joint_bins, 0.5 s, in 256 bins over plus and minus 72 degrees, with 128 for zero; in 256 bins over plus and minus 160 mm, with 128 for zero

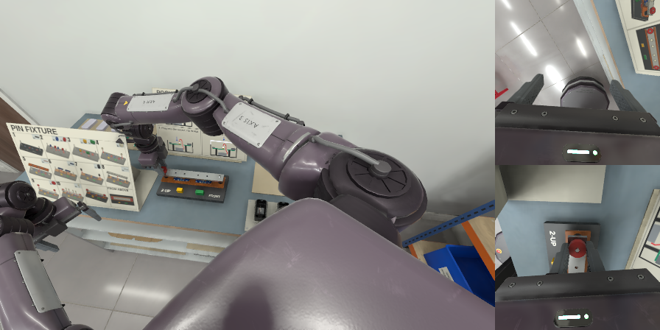R joints 87 10 -114 37 -72 17 80, 642 -180 92, 0 0 -100, 65 -76 0, 27. L joints 39 -8 1 63 -30 -104 33, 621 128 107, 0 0 -100, 0 -100 0, 110. Torso joints 776. Base. Head -49 52. Camera 107 -58 680, 40 -47 -79, -76 -65 0

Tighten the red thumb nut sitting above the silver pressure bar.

123 128 146 120 120 113 186 0 128 128 128 128 128 128 128 255 127 128 128 128 128 128
